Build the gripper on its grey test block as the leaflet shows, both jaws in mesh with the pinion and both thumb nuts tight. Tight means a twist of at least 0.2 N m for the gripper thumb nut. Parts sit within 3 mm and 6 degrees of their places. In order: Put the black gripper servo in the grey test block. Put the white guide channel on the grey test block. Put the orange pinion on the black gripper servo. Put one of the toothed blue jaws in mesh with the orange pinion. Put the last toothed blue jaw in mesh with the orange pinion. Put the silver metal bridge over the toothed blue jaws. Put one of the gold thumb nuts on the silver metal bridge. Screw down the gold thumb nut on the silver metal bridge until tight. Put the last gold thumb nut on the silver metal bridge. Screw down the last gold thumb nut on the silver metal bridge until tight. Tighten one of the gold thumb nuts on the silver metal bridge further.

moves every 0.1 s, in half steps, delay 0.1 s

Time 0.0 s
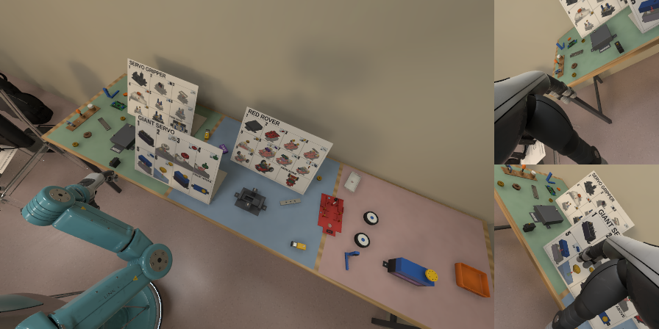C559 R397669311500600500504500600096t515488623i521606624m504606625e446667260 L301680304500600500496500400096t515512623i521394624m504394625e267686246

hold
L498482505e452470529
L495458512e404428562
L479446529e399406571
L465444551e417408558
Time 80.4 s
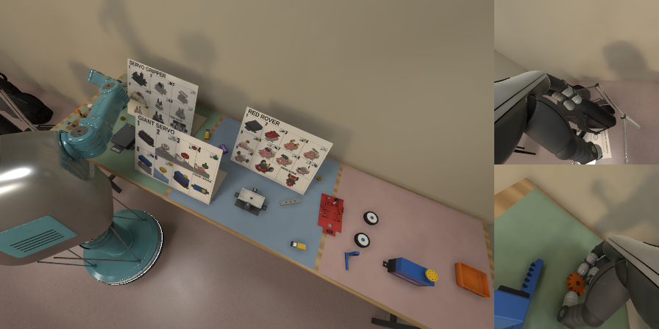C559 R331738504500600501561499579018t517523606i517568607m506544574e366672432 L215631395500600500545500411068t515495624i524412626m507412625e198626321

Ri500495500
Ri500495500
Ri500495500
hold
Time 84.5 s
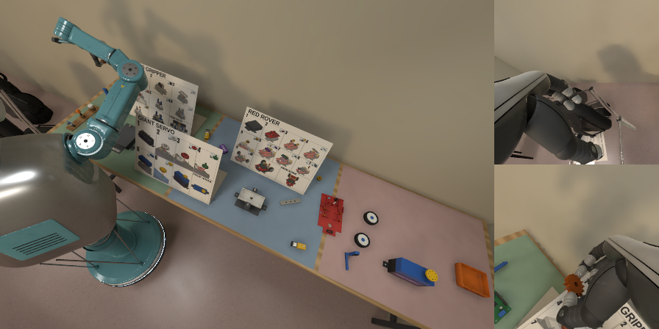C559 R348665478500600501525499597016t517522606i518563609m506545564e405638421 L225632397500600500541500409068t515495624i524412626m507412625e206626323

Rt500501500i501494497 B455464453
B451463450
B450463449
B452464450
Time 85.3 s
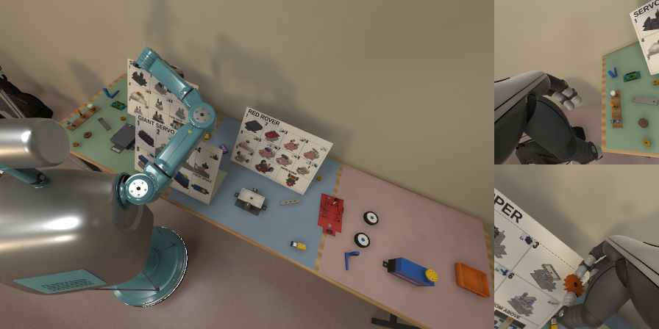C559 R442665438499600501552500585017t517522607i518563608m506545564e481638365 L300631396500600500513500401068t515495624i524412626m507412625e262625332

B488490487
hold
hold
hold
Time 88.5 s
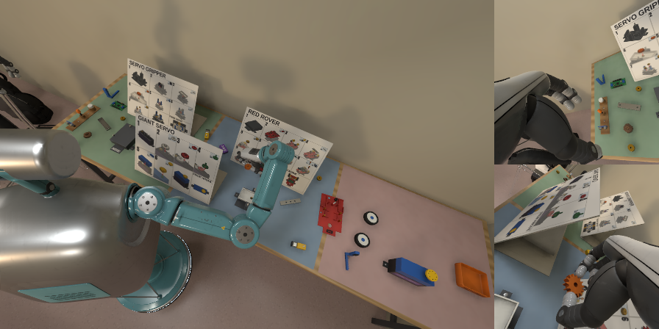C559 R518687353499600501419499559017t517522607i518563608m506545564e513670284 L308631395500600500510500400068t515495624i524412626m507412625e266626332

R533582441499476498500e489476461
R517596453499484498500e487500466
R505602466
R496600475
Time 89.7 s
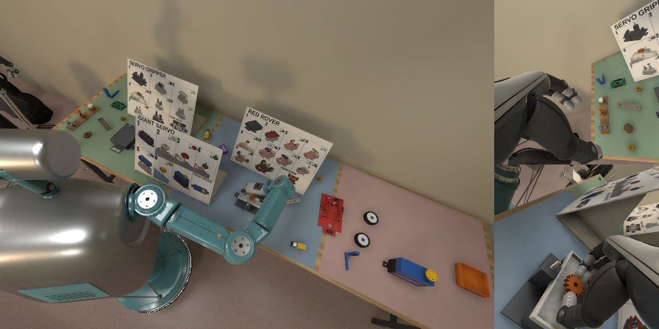C559 R525723335500600500409500542016t517522607i518563608m506545564e508670272 L308631395500600500510500400068t515495624i524412626m507412625e266626332

R497502504500500504500
R496504506499502507500
R496506506499502507500
R497506504498502505500
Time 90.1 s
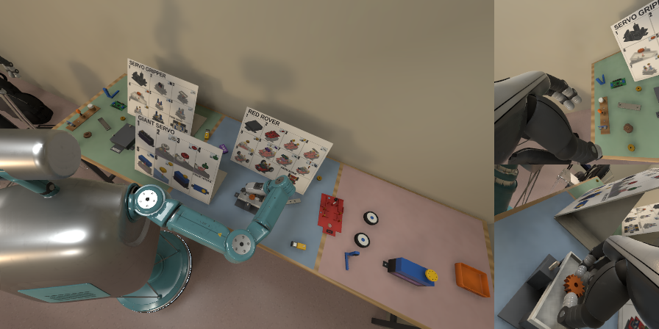C559 R524724336497600500410497543016t516522607i518563608m506545564e508670273 L308631395500600500510500400068t515495624i524412626m507412625e266626332

R498506501
R500506500
R500504500
hold
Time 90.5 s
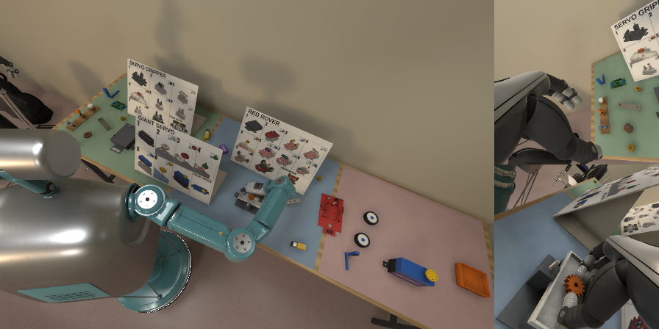C559 R524725336495600499410496543016t516522607i518563608m506545564e509671274 L308631395500600500510500400068t515495624i524412626m507412625e266626332

hold
R500504500
R500508500
hold
R500502500
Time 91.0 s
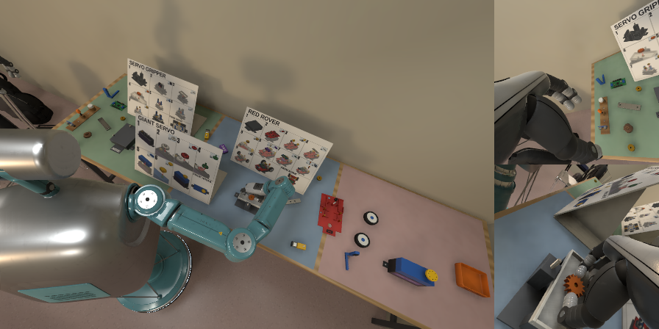C559 R524726336495600499410496543016t516522607i518563608m506545564e509671274 L308631395500600500510500400068t515495624i524412626m507412625e266626332

Rt501501499
hold
Ri500496498
Rt499501500i500499499
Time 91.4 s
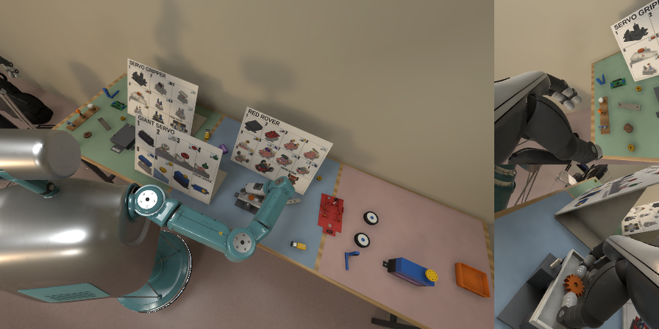C559 R524726336495600499410496543017t517522607i518563608m506545564e509671274 L308631395500600500510500400068t515495624i524412626m507412625e266626332

Rt499500500i500501500
Rt498499500i500501500
Rt499497500i500502500
Rt499497500i500503500
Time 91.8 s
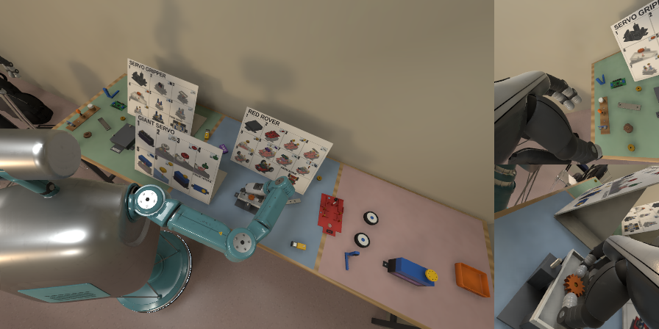C559 R524726336495600499410496543018t516521607i518564608m506545564e509671274 L308631395500600500510500400068t515495624i524412626m507412625e266626332

Rt498495500i499506499m500500502
Rt500498500i499508500m500499505
Rt501501499i499506499m500499507
Rt502504500m500499507
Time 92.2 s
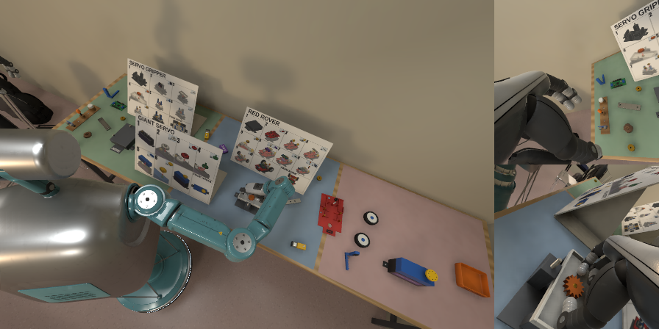C559 R524726336495600499410496543025t515517607i517572608m506544569e509671274 L308631395500600500510500400068t515495624i524412626m507412625e266626332

hold
R500494500t501502500m500500503
R500484500
R500470500
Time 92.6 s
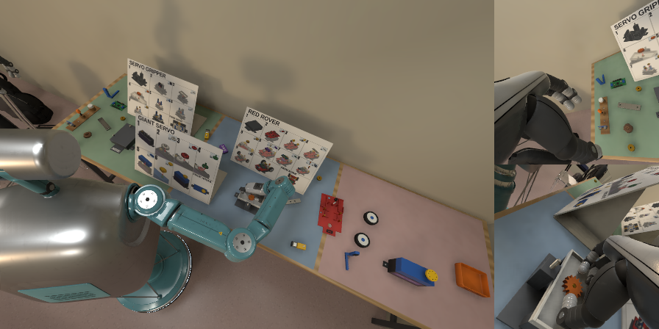C559 R524725336495600499410496543022t516521607i517573607m506543573e509671274 L308631395500600500510500400068t515495624i524412626m507412625e266626332

R500458500
R500442500
R500430500
R500430500501500502500e500494500
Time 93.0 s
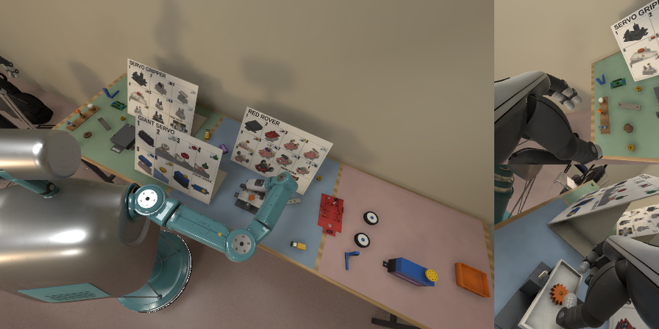C559 R524713336495600499410496543022t517521607i517573607m506543574e509667273 L308631395500600500510500400068t515495624i524412626m507412625e266626332

R500442500e501494502
R500466500e501496502
hold
hold
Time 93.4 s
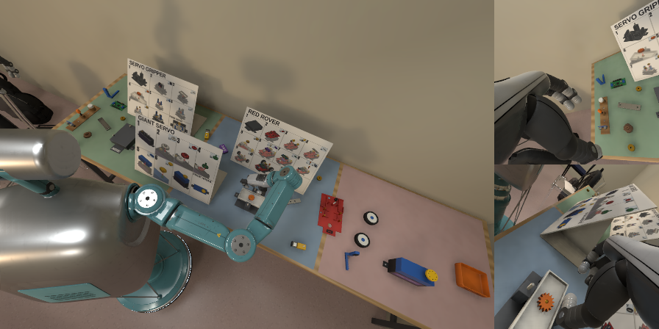C559 R524705336495600500410495543022t517521607i517573607m506543574e509667274 L308631395500600500510500400068t515495624i524412626m507412625e266626332

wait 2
Ri500500501
Rt500499503i499503506
Rt502490513i498513515
Rt500478517i498525516
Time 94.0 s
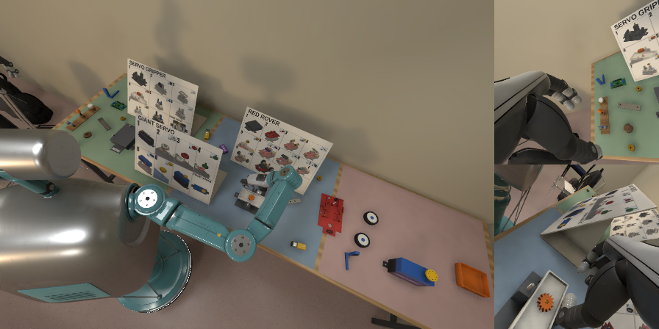C559 R524705336494600500410495543024t517520608i516575611m506543574e509667274 L308631395500600500510500400068t515495624i524412626m507412625e266626332

Rt499471513i500528509
Rt499476505i501518502
Rt498487500i501508499
Rt498495499
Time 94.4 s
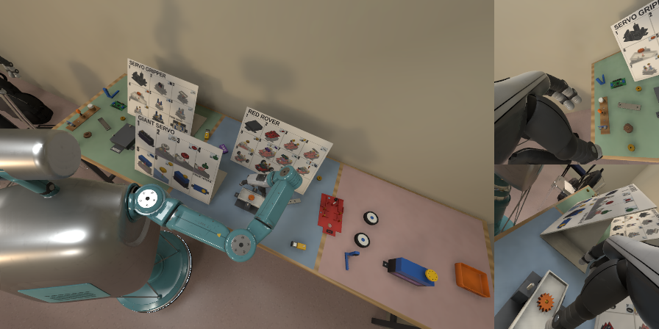C559 R524705336494600500410495543070t516489623i515605624m506543574e509667274 L308631395500600500510500400068t515495624i524412626m507412625e266626332

Rt499498499
hold
Rt500501500i500496501
R506498508498506496500t500506502i500488502
R514498520496514493500t500512502i500483502
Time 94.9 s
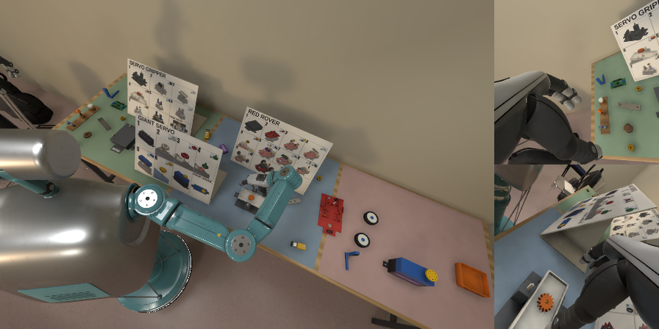C559 R524705336494600500410495543071t516488623i515605624m506543574e509667274 L308631395500600500510500400068t515495624i524412626m507412625e266626332

R523496531496520493500t500516501i500485501
R531494538497522495500t500512500i500489500
R524496530501518497500t500508499i500490499
Rt500509500i500489500
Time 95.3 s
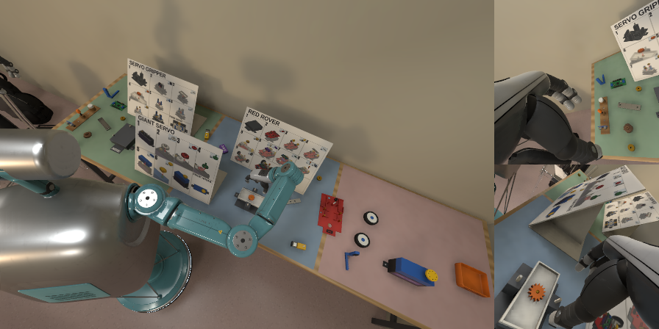C559 R529704343499600498417500556045t516504625i515585626m506543574e511665278 L308631395500600500510500400068t515495624i524412626m507412625e266626332

R501500502t500512500i500488500
Rt500512500i500493500
Rt500510500i500495500
Rt500509500i500497500
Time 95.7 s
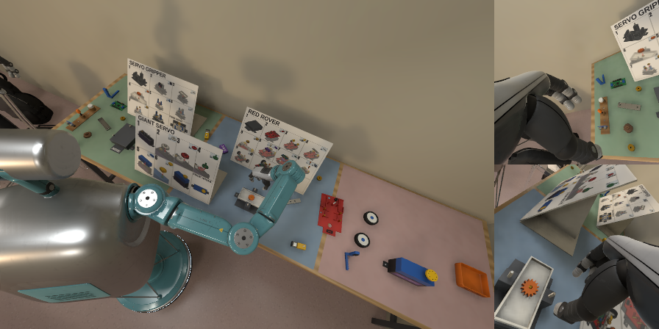C559 R530704344499600499418500558027t516516625i515573625m506543574e511665278 L308631395500600500510500400068t515495624i524412626m507412625e266626332

Rt500504499i501491498 B500498497
Rt500499500i500499500 B498489485
Rt499500500i500499500 B495475468
Rt501513498i501490498m500500499 B492463452
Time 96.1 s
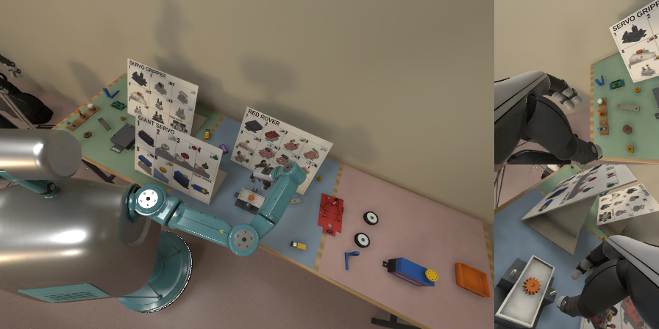C559 R534703339499600499420500560020t515521624i516569625m506543574e516665272 L314632397501600500507500400068t515495624i524412626m506412625e274626337

Rt500501500i500501500m500500501 B491456443
Rt500501500i499502500 B491456443
Rm500500501 B492462450
Ri499503501 B494472463
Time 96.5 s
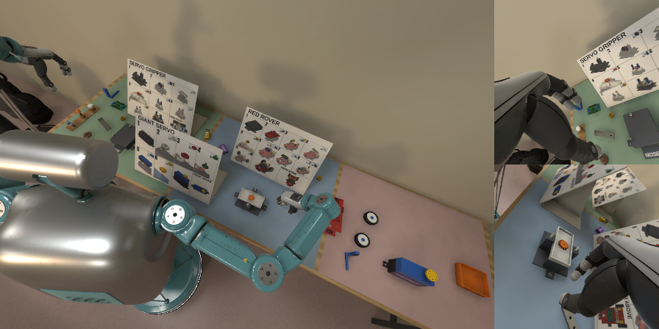C559 R560704314499600499430500571015t515525624i516567625m506543574e530665252 L351631404500600500492500400068t515495624i524412626m506412625e298626349

Rt500499500 B497486481
B500492489
B501485480
B502470462
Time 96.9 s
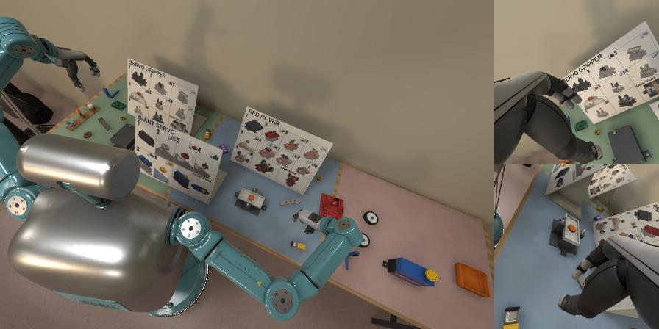C559 R571704299499600499436500576018t515524624i515570626m506543575e537665240 L370631405500600500484500401068t515495624i524412626m506412625e313626354

B502457447
B502452441
B502455444
B502464455
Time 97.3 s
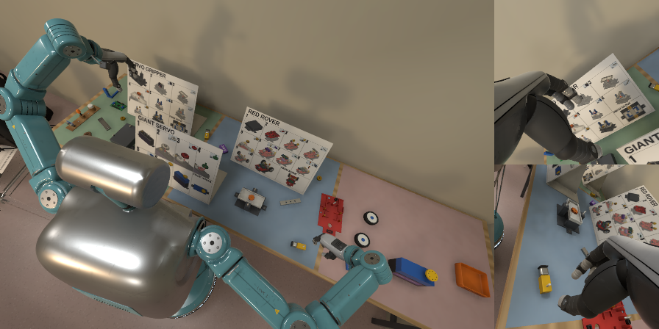C559 R594704269498600499449500586018t515523624i515570626m506543575e551665214 L413631407500600500468500405068t515495624i524412626m506412625e352626368

B501477472
hold
hold
hold
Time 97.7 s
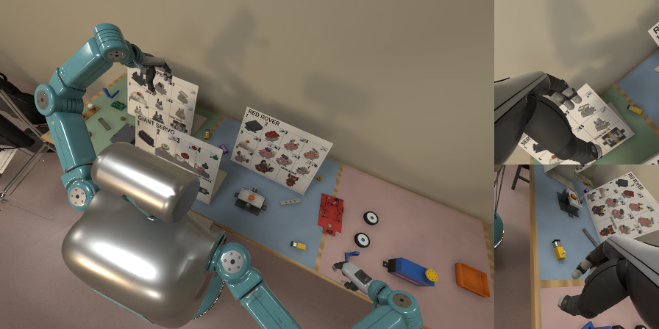C559 R602704254498600500456499590018t515523624i515570626m506543575e554665206 L432631405499600500461500408068t515495624i524412626m506412625e364626370

hold
hold
hold
hold
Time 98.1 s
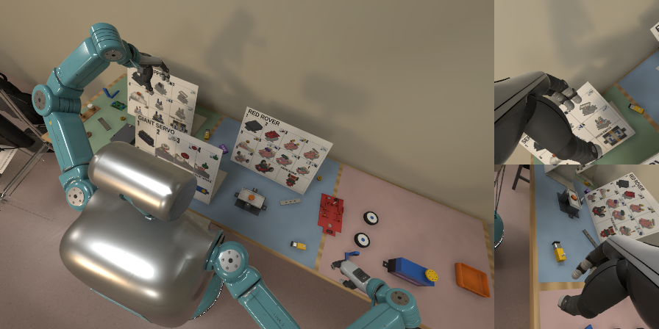C559 R601704255498600499455500589018t515523624i515570626m506543575e553665206 L430631406500600500461500408068t515495624i524412626m506412625e363626370

hold
R520500508500510500500
R539500519500522500500
R554500527500528500500
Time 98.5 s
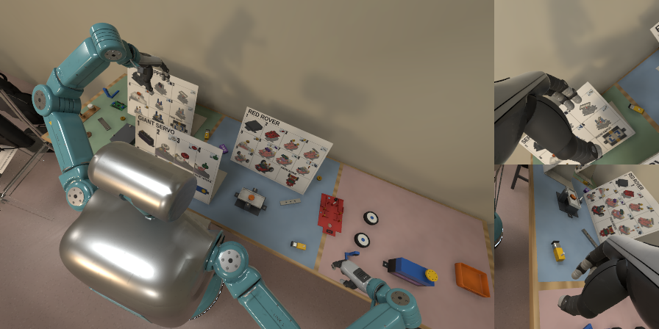C559 R604704257498600499460500592018t515523624i515570626m506543575e555665208 L430631406500600500461500408068t515495624i524412626m506412625e363626370

R562500529501532497500
R565498530501536497500
R565498530501536497500
R565500532499536498500
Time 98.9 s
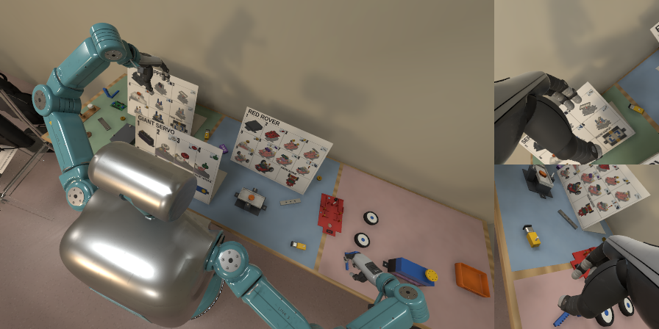C559 R615704262498600500480500598018t515523624i515570626m506543575e560664213 L430631406500600500461500408068t515495624i524412626m506412625e363626370

R565502532499536498500
R565506532501534497500
R560510530501530497500
R545520527499520498500
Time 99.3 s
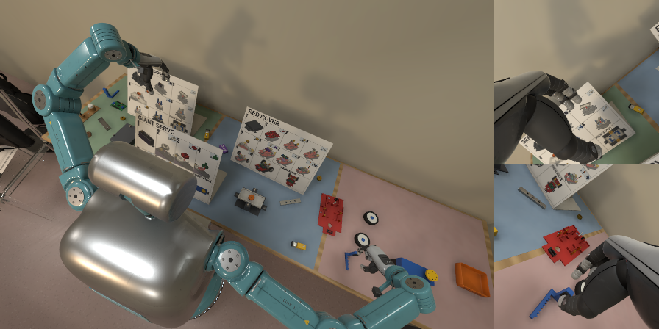C559 R629704269499600500506500600018t515523624i515570626m506543575e566662220 L430631406500600500461500408068t515495624i524412626m506412625e363626370

R530526519499512498500
R514518511
R504506504
hold
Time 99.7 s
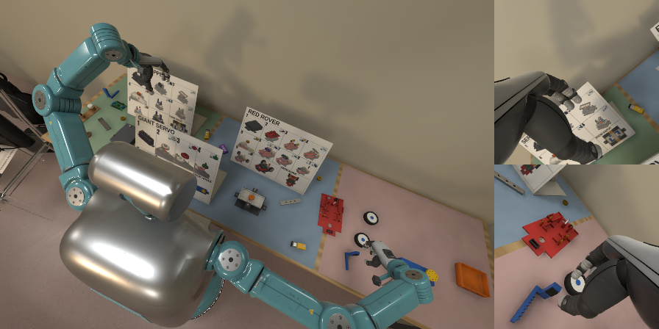C559 R636708273499600500516500599018t515523624i515570626m506543575e569661225 L430631406500600500461500408068t515495624i524412626m506412625e363626370

hold
R498528510
R497554517
R498560514
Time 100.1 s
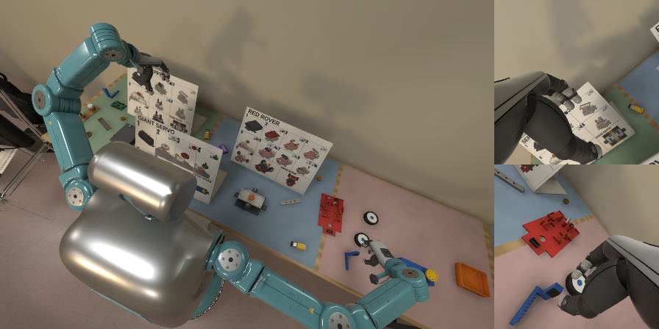C559 R636712275500600500516500599018t515523624i515570626m506543575e569662226 L430631406500600500461500408068t515495624i524412626m506412625e363626370

R499550507
R498538501
R500524500
R500512500
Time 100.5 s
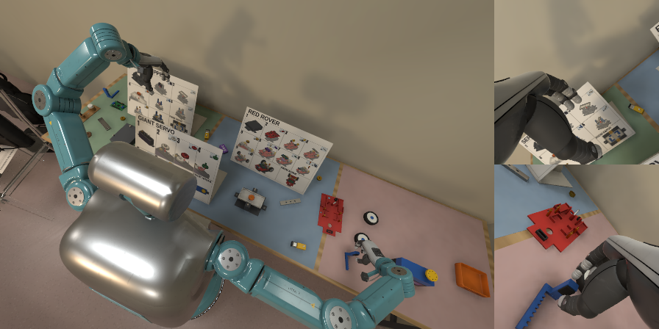C559 R635722276500600500516500599018t515523624i515570626m506543575e570662227 L430631406500600500461500408068t515495624i524412626m506412625e363626370

hold
R500500500
hold
Rt500502500i500496499
Rt500505500i500494500
hold
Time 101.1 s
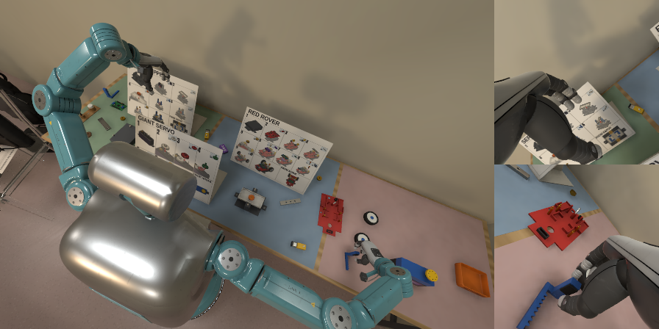C559 R636723276500600500516500599018t515523624i515570626m506543575e570663227 L430631406500600500461500408068t515495624i524412626m506412625e363626370

Rt500504500i500496500
Rt500504500i501494500
Ri501494500
Rt500504500
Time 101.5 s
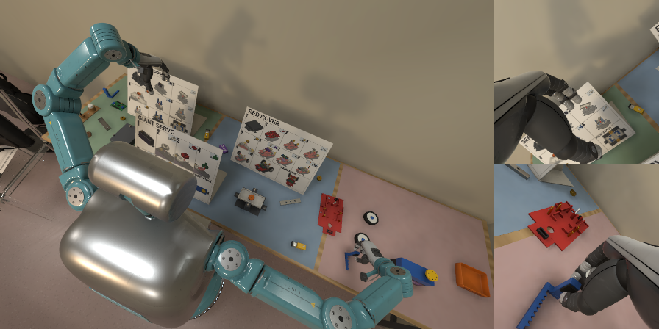C559 R636723276500600500516500599010t515529624i515564626m506543575e570663227 L430631406500600500461500408068t515495624i524412626m506412625e363626370

Rt500504500i500494500
Rt500504500i500494500
Rt500499500i500497500
Rt500503499i501495498m500500499
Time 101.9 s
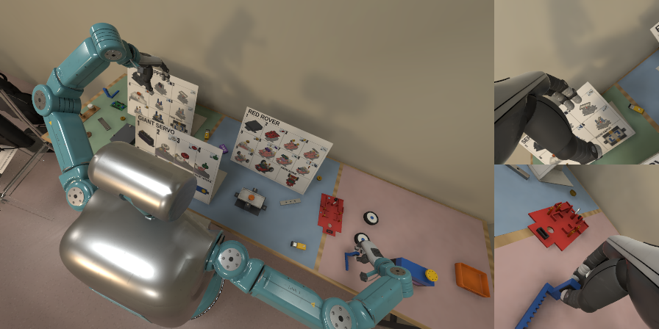C559 R636723276500600500516500599004t515532625i516558627m506543575e570663227 L430631406500600500461500408068t515495624i524412626m506412625e363626370

Rt500507498i501493497m500500497
Ri501495498
Rt501509498i501494498m500500497
Ri501493498m500500497
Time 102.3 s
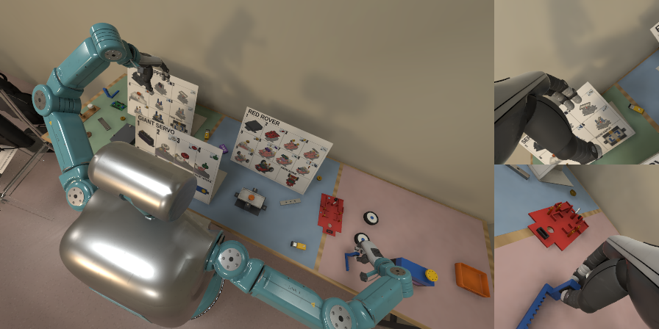C559 R636723276500600500516500599003t515532624i516557626m506543572e570663227 L430631406500600500461500408068t515495624i524412626m506412625e363626370

Rm500500497
Rt501507498m500500497
R500498500
R500486500m500500497
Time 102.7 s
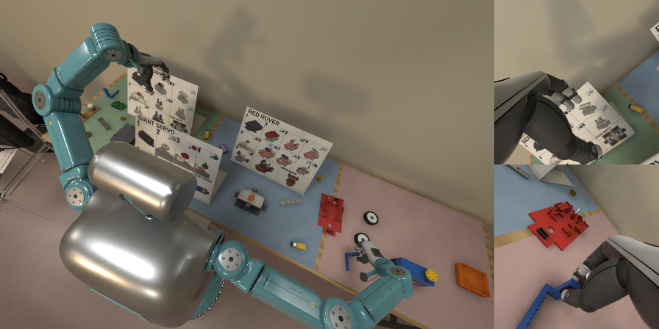C559 R636723276500600500516500599003t515533624i516557626m506544569e570663227 L430631406500600500461500408068t515495624i524412626m506412625e363626370

R500470500
R496450502500498500500
R492434506500494500500m500501498
R481424516500484500500
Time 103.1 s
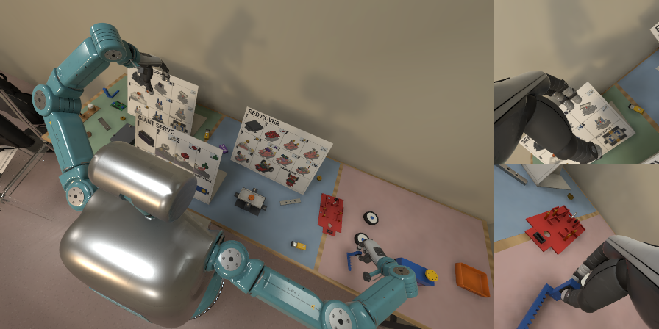C559 R635715277500600500515500599003t515532624i516557626m507544566e569661226 L430631406500600500461500408068t515495624i524412626m506412625e363626370

R471420523500474500500
R465422529500468500500
R463430530500468500500
R467440528500470500500
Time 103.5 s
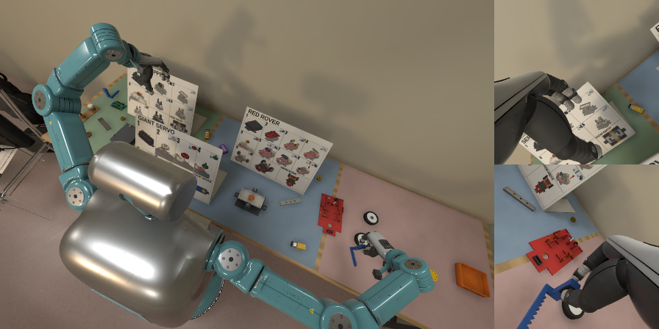C559 R629698281501600500496500600003t515532624i516557626m507545565e570660228 L430631406500600500462500408068t515495624i524412626m506412625e363626370

R473452522498476501500
R484472513498486501500
hold
hold
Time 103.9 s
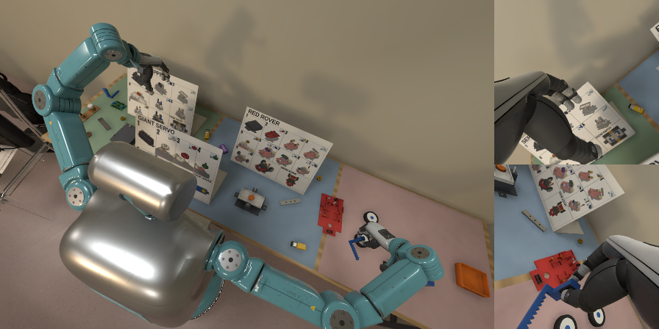C559 R624690285501600500481500598003t515532624i516557626m507545565e572659230 L430631406500600500461500408068t515495624i524412626m506412625e363626370

hold
B498502504
B493508514
B486516529
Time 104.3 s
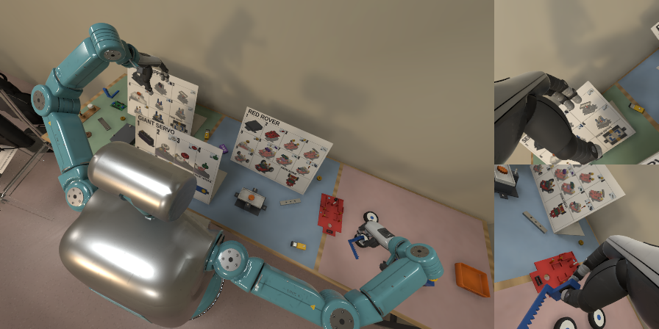C559 R624691287500600500481500598003t515532624i516557626m507545565e571659231 L428631405500600500462500407068t515495624i524412626m506412625e362626369

B479524543
B473531555
B468535563
B465537568
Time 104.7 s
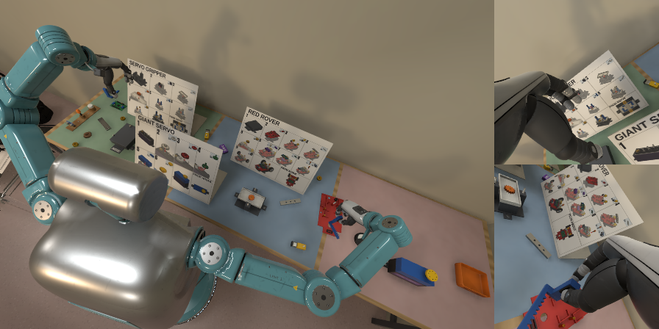C559 R604690308500600500467500594003t515532624i516557626m507545565e562659243 L394631397500600500476500403068t515495624i524412626m506412625e337626355

B465537570
B466536568
B469534563
B473529554
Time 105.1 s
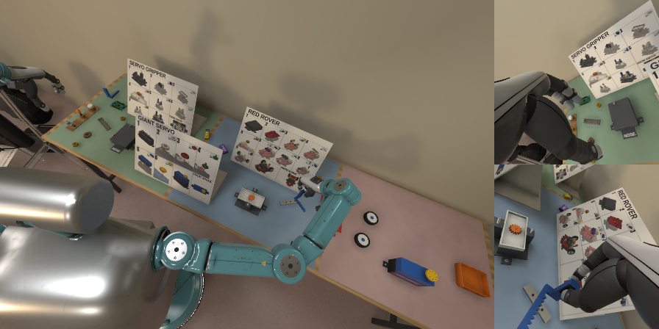C559 R569690333501600500448500585003t515532624i516557626m507545565e542659261 L345631376500600500497500400068t515495624i524412626m506412625e299626323

B479523543
B486516529
B494507514
hold
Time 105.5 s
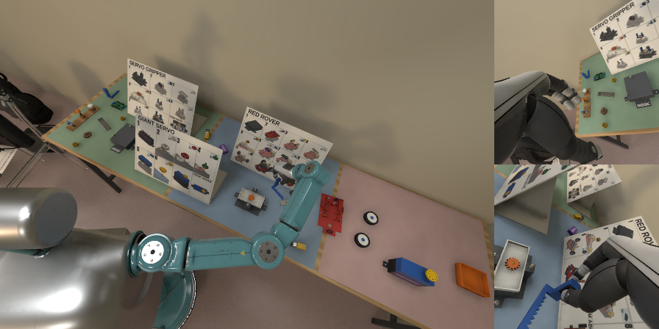C559 R548690343501600500438500579003t515532624i516557626m507545565e528659270 L321631360500600501508501400068t515495624i524412626m506412625e279626298

hold
hold
hold
hold
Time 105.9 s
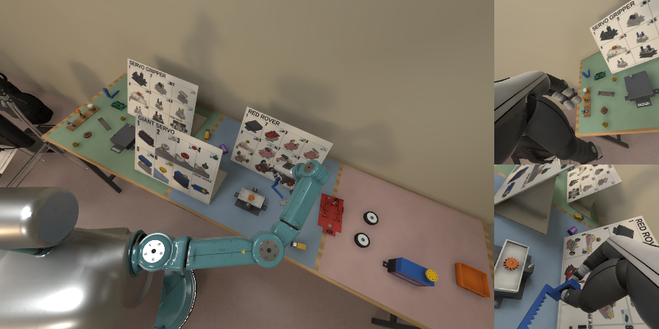C559 R549690343501600500438500579003t515532624i516557626m507545565e528659270 L321631360500600500508500400068t515495624i524412626m506412625e278626298

hold
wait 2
R471502497500488500500
R443504493500476500500
R423504490500468500500
